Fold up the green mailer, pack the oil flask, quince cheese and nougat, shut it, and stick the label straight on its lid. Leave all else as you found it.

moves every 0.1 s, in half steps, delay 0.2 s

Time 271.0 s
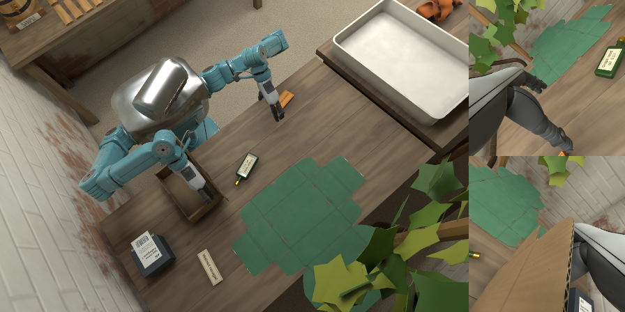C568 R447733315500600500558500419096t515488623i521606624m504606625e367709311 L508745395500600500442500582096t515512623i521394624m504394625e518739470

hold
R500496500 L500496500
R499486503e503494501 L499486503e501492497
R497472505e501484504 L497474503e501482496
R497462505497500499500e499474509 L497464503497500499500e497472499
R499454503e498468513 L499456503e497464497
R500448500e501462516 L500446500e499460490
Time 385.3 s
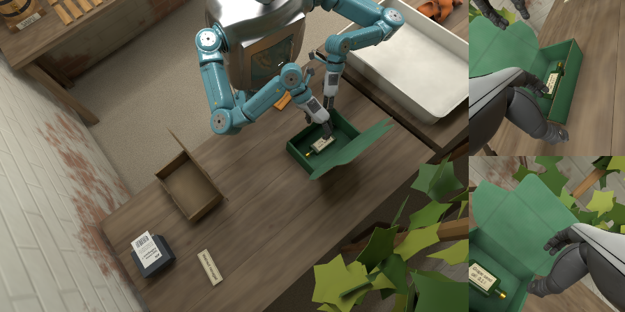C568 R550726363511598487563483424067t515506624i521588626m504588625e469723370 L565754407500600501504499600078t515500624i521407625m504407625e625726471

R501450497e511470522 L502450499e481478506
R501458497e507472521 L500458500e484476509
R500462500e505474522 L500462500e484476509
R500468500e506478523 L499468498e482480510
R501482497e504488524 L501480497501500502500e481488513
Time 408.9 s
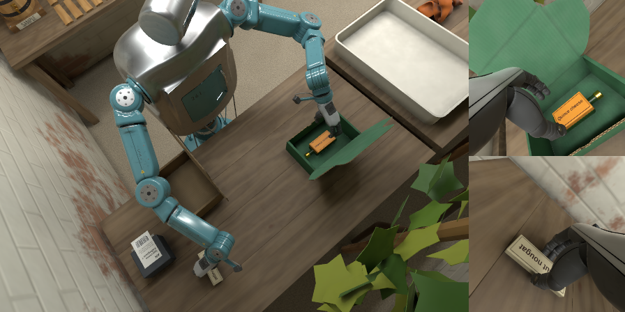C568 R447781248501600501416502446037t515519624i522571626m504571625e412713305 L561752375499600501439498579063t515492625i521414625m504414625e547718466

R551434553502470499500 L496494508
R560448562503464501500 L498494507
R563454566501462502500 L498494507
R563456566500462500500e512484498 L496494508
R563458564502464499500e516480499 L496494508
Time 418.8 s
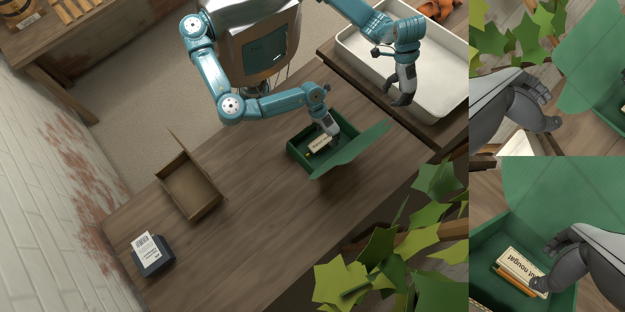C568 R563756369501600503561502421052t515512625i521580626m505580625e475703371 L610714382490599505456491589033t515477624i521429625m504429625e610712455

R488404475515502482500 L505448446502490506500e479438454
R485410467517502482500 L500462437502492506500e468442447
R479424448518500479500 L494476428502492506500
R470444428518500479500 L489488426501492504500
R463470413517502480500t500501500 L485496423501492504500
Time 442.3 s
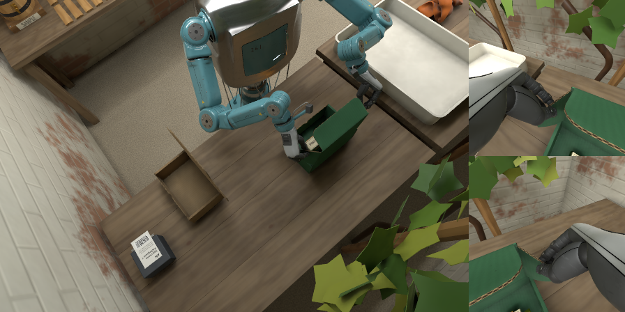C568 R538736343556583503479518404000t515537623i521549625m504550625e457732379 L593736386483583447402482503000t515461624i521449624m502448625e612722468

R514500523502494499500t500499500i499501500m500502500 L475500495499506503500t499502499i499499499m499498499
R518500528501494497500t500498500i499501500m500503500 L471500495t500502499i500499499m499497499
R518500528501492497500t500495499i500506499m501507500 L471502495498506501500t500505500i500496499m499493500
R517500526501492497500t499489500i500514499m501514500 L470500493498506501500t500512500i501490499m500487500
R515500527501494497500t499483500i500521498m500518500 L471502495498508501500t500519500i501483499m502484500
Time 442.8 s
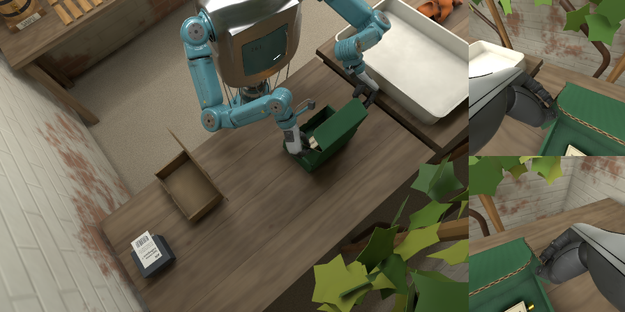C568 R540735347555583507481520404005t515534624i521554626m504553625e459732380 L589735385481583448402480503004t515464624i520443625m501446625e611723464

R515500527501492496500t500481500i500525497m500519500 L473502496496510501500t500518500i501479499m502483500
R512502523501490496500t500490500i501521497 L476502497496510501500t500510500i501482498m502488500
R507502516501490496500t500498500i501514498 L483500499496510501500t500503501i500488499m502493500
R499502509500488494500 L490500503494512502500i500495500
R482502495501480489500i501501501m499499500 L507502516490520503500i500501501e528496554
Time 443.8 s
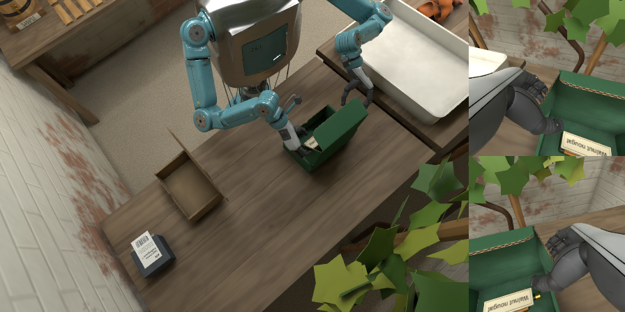C568 R539735353562576521508520402051t515516624i522586624m503578626e449736382 L584735389467577445406480529050t515483625i521415624m504422625e615723477

R484502490494480489500 L513500513497520490500
R486502488494482489500i500495500 L514500510497520490500i500504500
R487502487494482489500i500497500 L514502510497520490500i500503500
R487502485494480489500 L516502510495520491500
R491504486494480489500 L516500505495520491500i500501500
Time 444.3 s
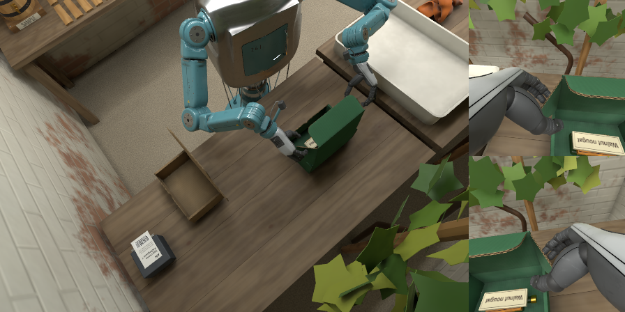C568 R535735350565571528528513405045t515516624i521576626m504577625e437737383 L587735393464578449412490547045t515483625i521422626m504423625e619719488

R493502484494480489500i500501500 L516500503497520490500i500499500
R494502483494480489500i500502500 L518500503496520489500i500498500
R494502483494480489500 L518500503497520490500i500499500
R496502482494482489500 L517500501497520490500
R498500482494482489500 L518500496497520490500
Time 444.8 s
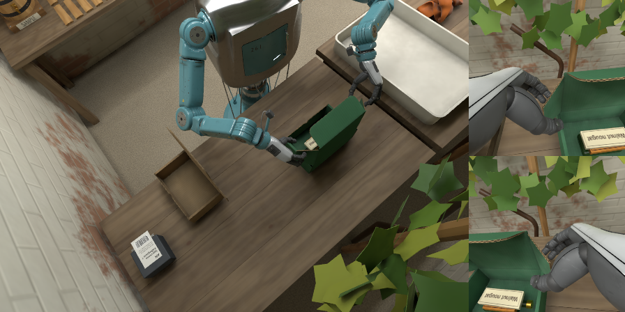C568 R532736347565566537546504411045t515516624i521575626m504577625e432736383 L591735394462580453422500563045t515483625i521423626m504423625e622714497

R498500482494480489500 L518500496497520490500
R500502481494480489500 L518500496497520490500
R503502482494480489500 L515500495495520491500
R505502484494480489500 L515500493495518491500
R505502484494482489500 L516500493496518489500
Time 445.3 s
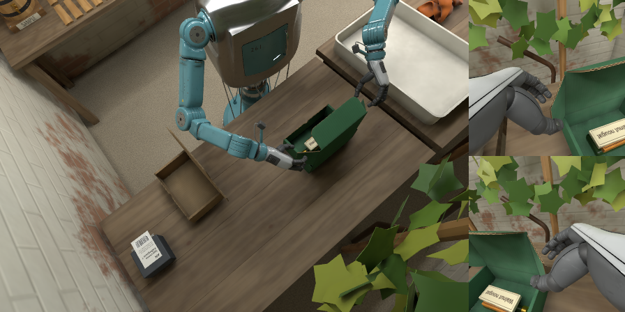C568 R531736342564562545561494421045t515516624i521576626m504577625e433734382 L596735394461582458436508576045t515483625i521423626m504423625e623709502

R503502484494482489500 L515498493497518490500
R501500491496488493500 L509498495498512494500
R501500497
hold
hold
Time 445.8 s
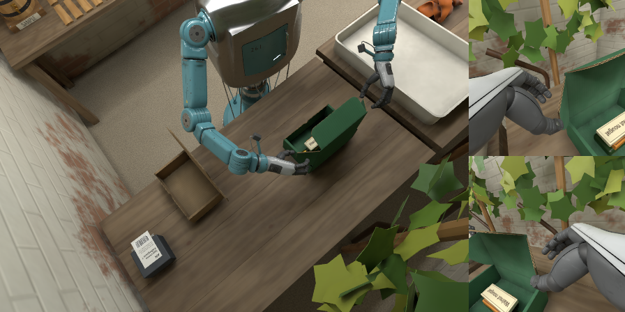C568 R532736338562558553572485432045t515516624i521576626m504577625e439733380 L600735393461584462449515585045t515483625i521423626m504423625e624707503

Re508506504
Re525518513
Re542526520
Re550526524
Re552522523
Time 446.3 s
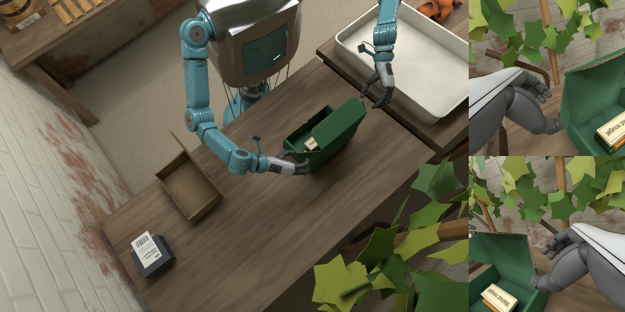C568 R532736338562558553572485432045t515516624i521576626m504577625e441735381 L600735392461584462449515585045t515483625i521423626m504423625e624707503

Re554518523
Re553514521
hold
L500500500
hold
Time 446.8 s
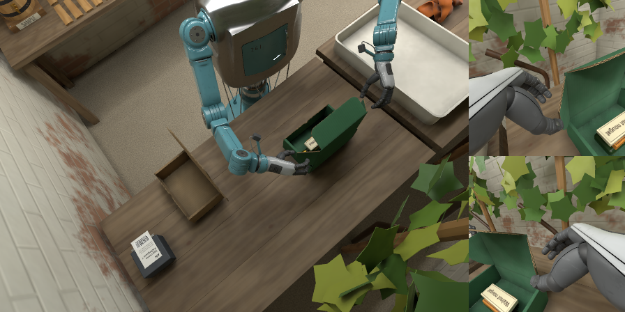C568 R532736338562558553572485432045t515516624i521576626m504577625e455741388 L600735393461584462449515585045t515483625i521423626m504423625e624707502

hold
hold
R501496496490502508500 L504500501497500499500
R501494491479504513500e480490485 L508500499
R501494491476504516500e478488484 L512500498497500497500
R503496489480504515500 L513498496497500497500
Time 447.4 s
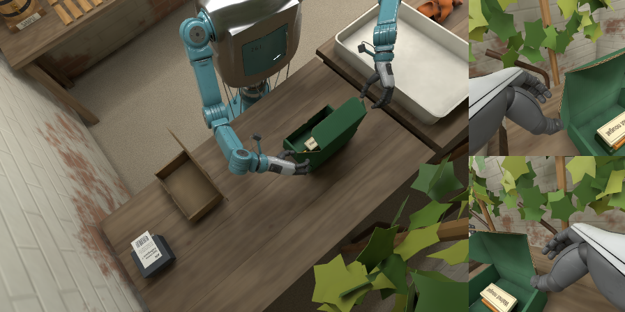C568 R532736338561561551572484432045t515516624i521576626m504577625e455741388 L600735392462584461449516585045t515483625i521423626m504423625e624707503

R514494479486502509500 L520496485
R527492474 L522492470
R542492499 L493492458
R554492529e518500503 L459492452e494522443
R558492548e508506506 L439492455
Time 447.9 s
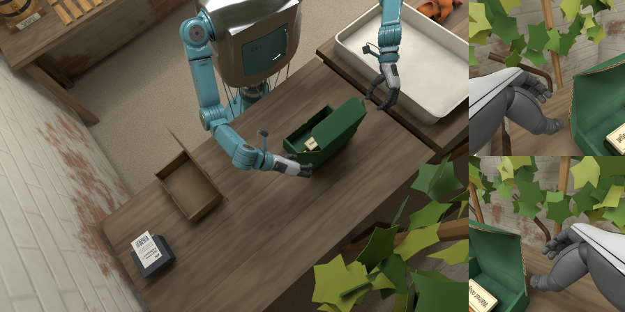C568 R535735333555574539572481433045t515516624i521576626m504577625e455736383 L604734389463584460449518584045t515483625i521423626m504423625e624708501

R551494555497502499500e498508507 L435494462497500497500
R520508555489500491500e469528523 L443506491488500489500
R486518553479500482500t502501501e447550545 L453518524477500482500
R471522545479500480500t503501501 L462522538475500483500t503500500
R472522536482500483500t504501501 L469522535479500486500
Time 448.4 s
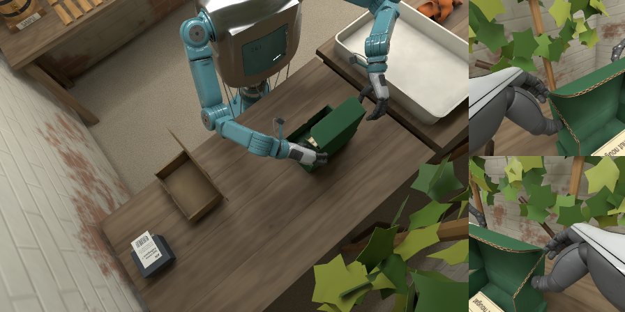C568 R547734344557574536571477434045t513516624i521576626m504577625e455739385 L591734380466584457450523584045t513484625i521423626m504423625e621714488

R478526528484500484500 L476526529483500487500
R478528528485500486500t504500500 L476528529486500488500t503500500
R479528526486500488500 L478528528486500488500
R481530525486500490500t502499500 L481530525486500488500t503500500
R482534523486500490500 L482534521486500488500
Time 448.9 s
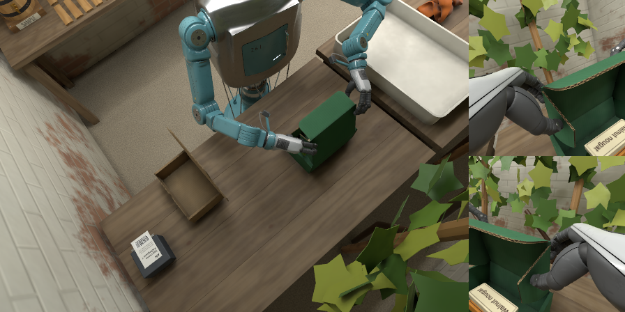C568 R540740353568569523566455440044t515518625i521577626m504577625e443750398 L584740388477578442455544578045t514483624i521423626m504423625e618722499

R483534520486500488500i500499499 L483534520486500488500t503501500
R487536517486500488500t501499500 L485536518484500488500
R490534514488500489500m501500500 L486534515486500490500
R494524508491500492500 L492522509492500494500t501501500
L496508501i500501500
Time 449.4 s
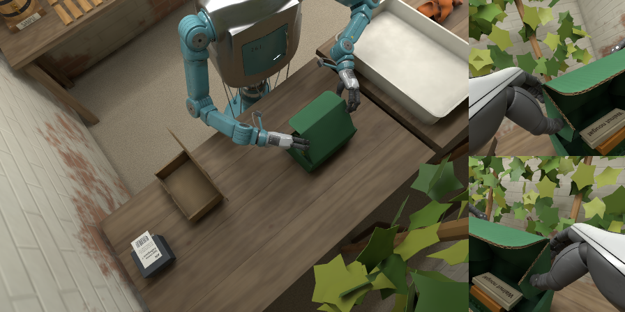C568 R536748359575564514560441447045t516517625i521577625m504577625e435755410 L579748393485571432461560570045t516483624i521423626m504423625e610731509

L499502498
hold
R497496497503500501500t500497500i500502501m500503500
R477468482504502507500t500490499i500509500m500510499
R460438467504504513500t500483499i500515500m500515499 Lt501500500
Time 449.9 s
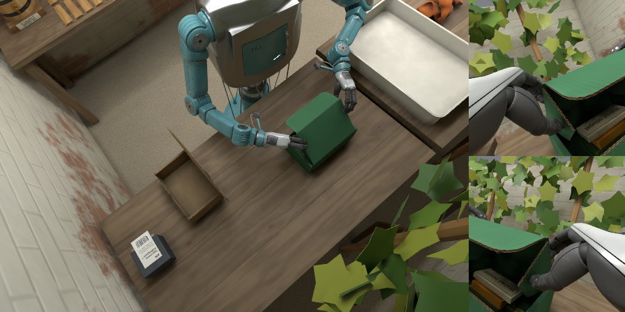C568 R535751359578562511558436449046t516516625i521577625m504577625e433755412 L578750395487569429463563568046t516484624i521423626m504423625e607734511

R470418472507506523500t501483499i500511500m500511500 Lt500499500
R490412489512508530500t500493500e519466431 Li500502499
R503412497513512534500t499500500e538462424
R508418504513512534500t499504501e549452419
R521440518514512536500e559450428
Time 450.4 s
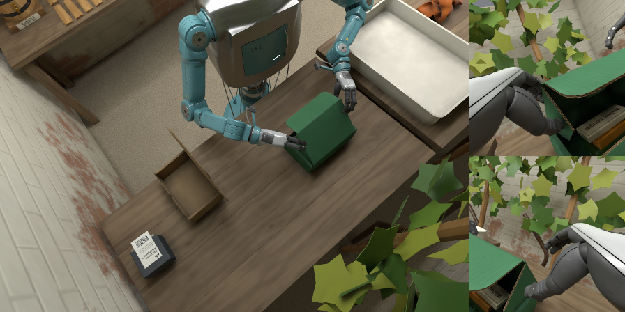C568 R529735355567573513565450443077t516499624i521591625m504591625e432749400 L578750394487569429463563568046t515484624i521422626m504423625e607734511

R537466536514512536500
R550488551514512536500
R557502559513512534500 Li500503500
R561506564513510534500
R561508564514510536500e582446475
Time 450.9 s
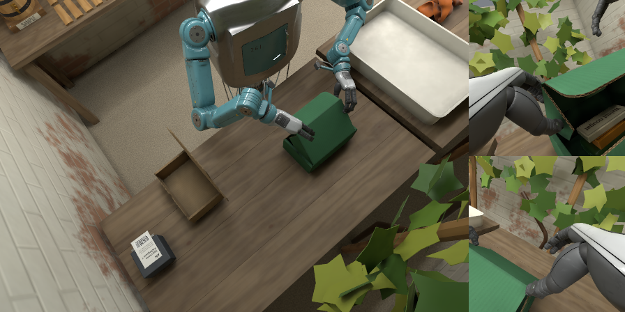C568 R536723362542589516569480431074t515503625i521591625m504591625e449738384 L578750394487569429463563568046t515483624i521422625m504423625e607734511

R560518562513510534500e566434470 Lm499501500
R553536554512510530500e551440475 Li500503500
R535568535509508520500e511468482
R513588515e472490484 Lm500501500
R501564502e468502492 Li500504500
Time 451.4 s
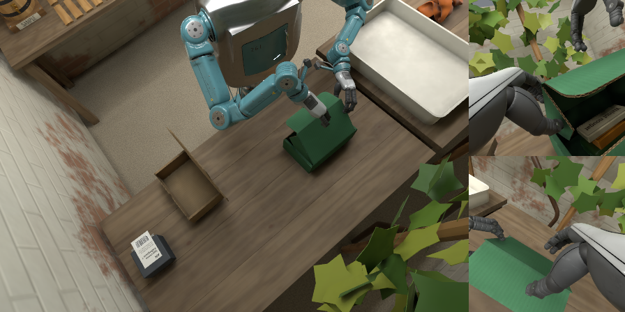C568 R550728378516596525564509424074t515503625i521591625m504591625e469724377 L578750394487569429463563568046t515483624i521422625m504423625e607734511

R498524501e486504496
Re497502499 Lm501501500
hold
hold
hold
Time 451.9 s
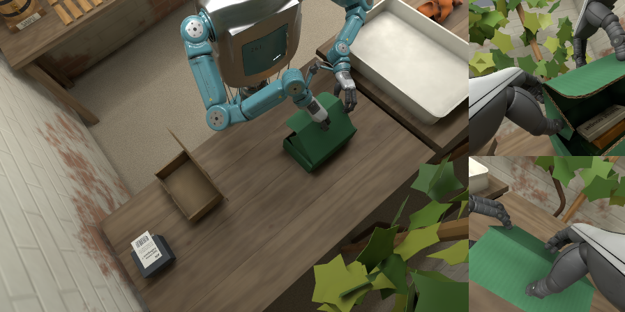C568 R552740380513596526562513423074t515503625i521591625m504591625e465723375 L578750395487569429463563568045t515484624i521423626m504423625e607734511

R500512500497500499500t500498500i500502500m500502500
R499522498494500496500
R503526495491500492500t500498500
R506526494489500491500t500498500 Lt501498501m500499500
R508526491489500493500t500499499
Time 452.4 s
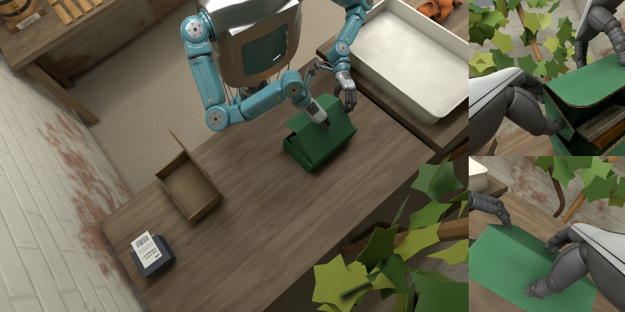C568 R552743380515596523562509422077t515501625i521593626m504593625e464724376 L578750394487569429463563568045t515484624i521424626m504424625e607734511

R507526489492500494500 L503498501i500501500
R507528489 L514494510t502497500
R508528491497500497500 L526488521e518466524
R504528494494500496500t499502500 L538482532t502498499i500498500e526450534
R500526500491500492500 L548480537t500500499e526440542
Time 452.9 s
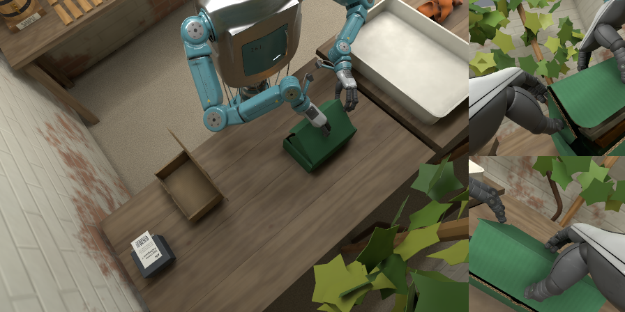C568 R554749377520597517563501422080t516498624i521593626m505594625e461728377 L580750396487569429463563568044t515483625i521425625m504423625e608733512

R497526503489500491500t499503501m499499500 L553478540
R496522506488500489500m499498500 L550478538t499502500
R495516504492500494500t498504501 L531488526
R498508501m499497501 L511496509
R499504498500500500500t499505501
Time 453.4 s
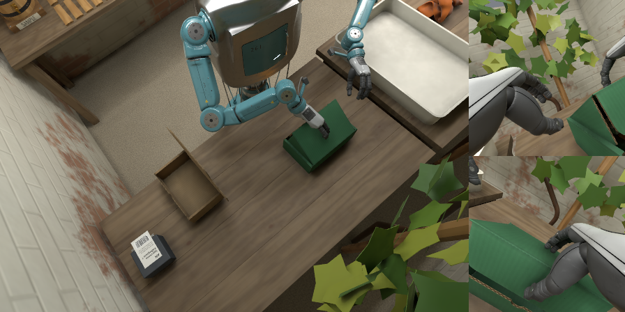C568 R554755378527596508563489423082t515498624i521593626m504595625e457732380 L592744406487569429463563568044t516483624i521424625m504423625e614717523

Ri500498500m500498501
Rt500509501i500496500m500497500
hold
hold
L501500497
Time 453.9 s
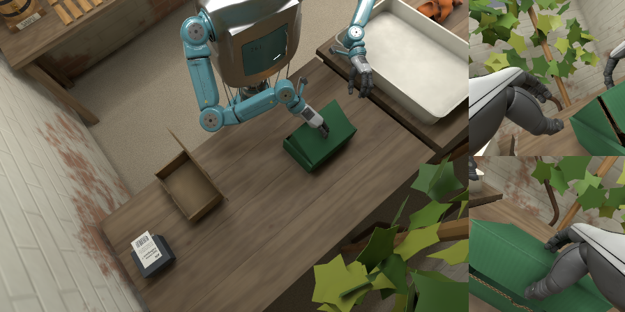C568 R554755378528596507563487423079t515499625i521590625m504595625e456733380 L593744406487569429463563568045t516483624i521424625m504423625e615715524

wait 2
Rt500505500
Rt500503500m500498500
Rt500502500i500501500
R498508501497500499500t499501500i500502500m500499500
R497516503491500492500
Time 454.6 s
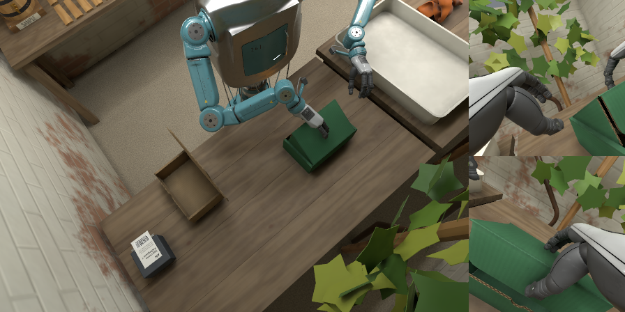C568 R554755378528596507563487423077t516500624i521590625m504595625e456733380 L593744406487569429463563568045t516483624i521424625m504423625e615715524

R496522506488500489500t499501500
R494522506488502489500i500501500
R497516503494500496500
R498510501504500505500
R500510500509500510500t500505501i500499500
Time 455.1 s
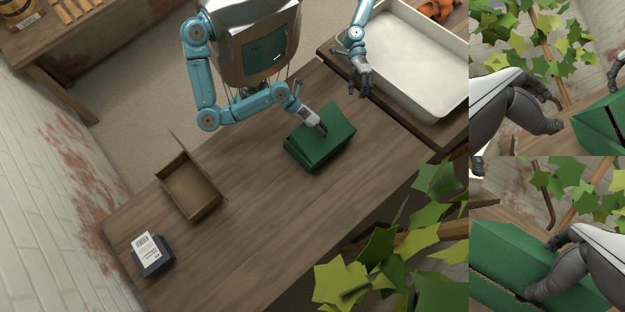C568 R554758379535594498561476425081t515498624i521592625m504596625e452737383 L593744406487569429463563568045t516483624i521424625m504423625e615715524

R498512501511500509500t500507501i500498500m500496501
R495514504511500509500t500509501i500496500m500495501
R494514506512500511500
R494516508514500512500t500508501
R496518506517500513500t500508501i500497501m499492501
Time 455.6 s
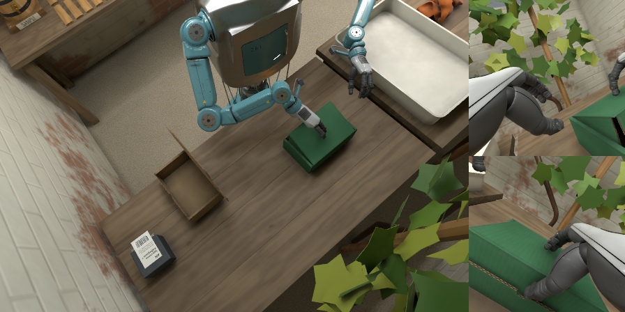C568 R553759379530595504562484424080t515499624i521590625m505599625e453736382 L593744406487569429463563568045t516483624i521424625m504423625e615715524

R497520505518500515500t500506501i500499501e513490494
R499520503517500513500t500505500e513490494
R499520503516500512500t500508501i500499500m499489501
R498514501514502510500t500505500
R497518503t500494499i500505499m499496500
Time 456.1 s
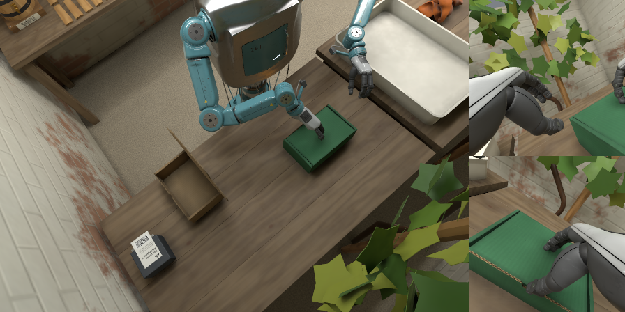C568 R552762380521597515563498423071t515506625i521588626m505597625e455734381 L593744406487569429463563568045t516483624i521424625m504423625e615715524

Rt500492499m498495501
R497518505506500506500
Rm498494502
Ri500501500m498493502
R500500500500500500500
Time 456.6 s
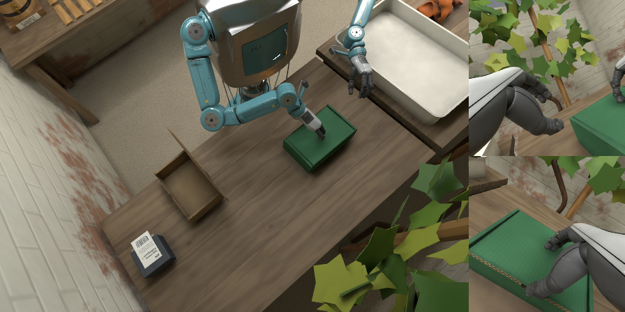C568 R552762380519597517563501422078t515501625i521592625m505597624e456734381 L593744406487569429463563568045t516483624i521424625m504423625e615715524

Rm497492503
R500502500
hold
Rm499497500
R498508501505500503500m500497500
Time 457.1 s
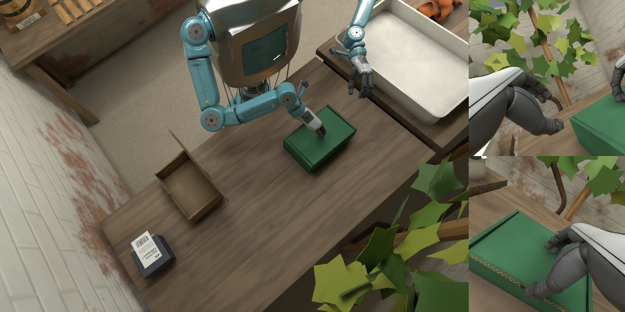C568 R552761380520597516563500422077t515501624i521593625m503592626e456734381 L593744406487569429463563568045t516483624i521424625m504423625e615715524

R497518503508500506500m500498499
R493520504511500509500
R493504504
R497484503m499497501
R499456503m499496501
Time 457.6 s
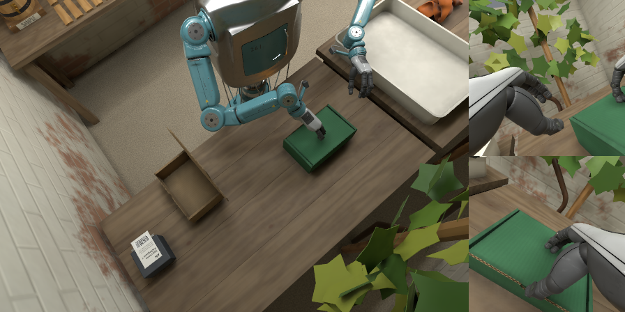C568 R552761380518596519563504423078t515501624i521593625m504594624e457733381 L593744406487569429463563568045t516483624i521424625m504423625e615715524

R501438502m500501500
R500460500m501502500
R499488498501500502500m501503500
hold
hold
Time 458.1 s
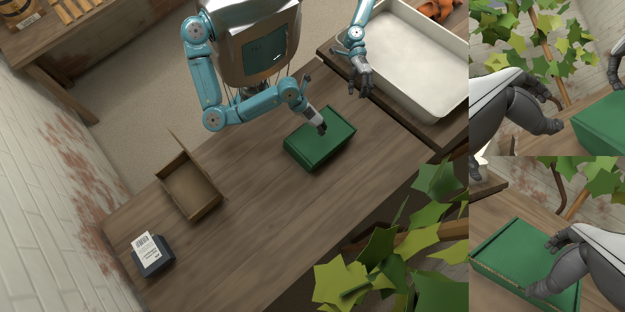C568 R551752381516596521563507423077t515501624i521593625m504592625e459730378 L593744406487569429463563568045t516483624i521424625m504423625e615715524

R491458490497504503500t500504500i500496500m500496500
R479416482492510507500t500509500i500490500m500490500
R476400478490510508500t500512500i500488500m500488500e519442469
R474402477490510508500t500511500i500488500m500488500
R470404472490510509500t500510500i500488500m500488500e510426467
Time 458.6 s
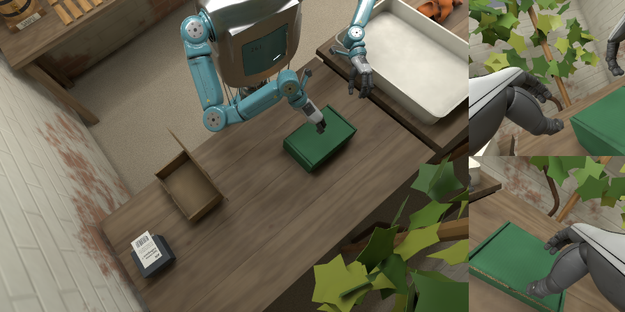C568 R548741378514598517559506420066t515506625i521587625m504587626e461726376 L593744406487569429463563568045t516483624i521424625m504423625e615715524

R467406471490510509500t500510500i500488500m500488500e498406461
R459414463489510510500t500509500i500488500m500487500e476392457
R450422455488512508500t500510500i500495500m500494500e457390464
R443434447490512508500t500509500i500494500m500494500e441396473
R437442443490510509500t500507499i500493499m500496499e429404483
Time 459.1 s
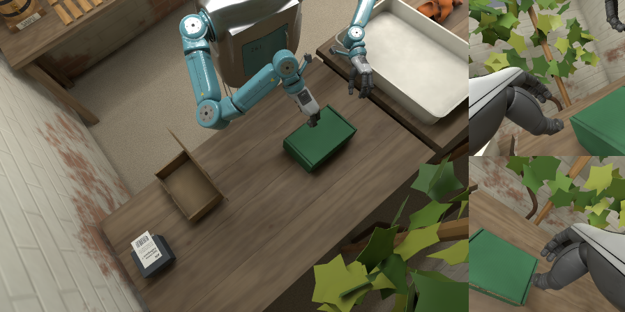C568 R539717369507600506551502414033t515521625i521569626m504569626e462703366 L593744406487569429463563568045t516483624i521424625m504423625e615715524

R433450438490510509500t500501500i500497500m500498500e430424493
R431454436490510508500t500503499i500497499m500498499e437452500
R431458436490510508500t501515496i499492497m500495498e442468502
R431458436490510508500t500501500i500501500m499500500e443464506
R432458438490510509500m500502501e448464508
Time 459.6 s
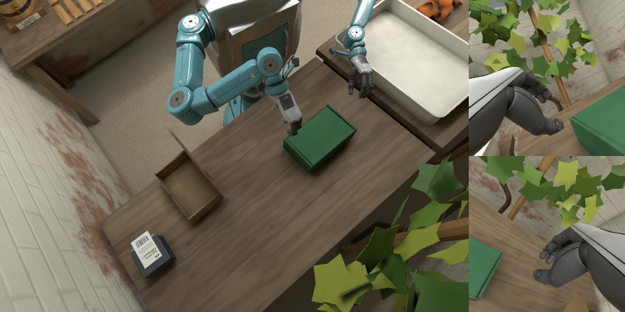C568 R521702353500600496542496409020t515528624i521563625m504564625e445681363 L593744406487569429463563568045t516483624i521424625m504423625e615715524

R432456438490510508500m500503501e449472510
R431458436490510508500
R431458436490510508500
R431458436490510509500
R433456438490510508500
